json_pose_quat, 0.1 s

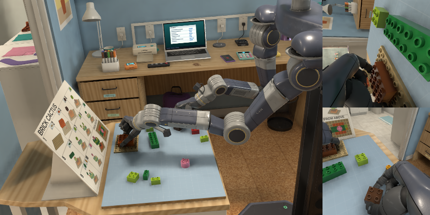R 468 -91 863, 39 43 -82, 74 -67 0, 16, tips 15 25 124, 15 67 125, 6 45 63, -10 43 56, -22 42 51. L 697 -4 863, 67 0 -74, -2 100 -2, 37, tips 11 -12 124, 14 -84 125, 7 -45 63, -10 -43 56, -22 -42 51. Base. Camera 518 1196 1606, 1 -89 -45, -100 3 -8
{"right": {"position": [0.468, -0.091, 0.863], "rotation": [0.124, -0.872, -0.385, -0.277], "gripper": 0.016, "thumb": [0.015, 0.025, 0.124], "index": [0.015, 0.067, 0.125], "middle": [0.006, 0.045, 0.063], "ring": [-0.010, 0.043, 0.056], "little": [-0.022, 0.042, 0.051]}, "left": {"position": [0.697, -0.004, 0.863], "rotation": [0.361, -0.012, 0.932, -0.004], "gripper": 0.037, "thumb": [0.011, -0.012, 0.124], "index": [0.014, -0.084, 0.125], "middle": [0.007, -0.045, 0.063], "ring": [-0.010, -0.043, 0.056], "little": [-0.022, -0.042, 0.051]}, "base": [0.000, 0.000, 0.000]}

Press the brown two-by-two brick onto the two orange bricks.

{"right": {"position": [0.469, -0.091, 0.862], "rotation": [0.125, -0.872, -0.384, -0.276], "gripper": 0.000, "thumb": [0.016, 0.036, 0.121], "index": [0.017, 0.056, 0.123], "ring": [-0.011, 0.043, 0.056], "little": [-0.022, 0.042, 0.050]}, "left": {"position": [0.695, -0.005, 0.846], "rotation": [0.350, -0.003, 0.937, -0.005], "gripper": 0.022, "thumb": [0.019, -0.055, 0.111], "index": [0.020, -0.041, 0.114], "middle": [0.006, -0.045, 0.063]}}
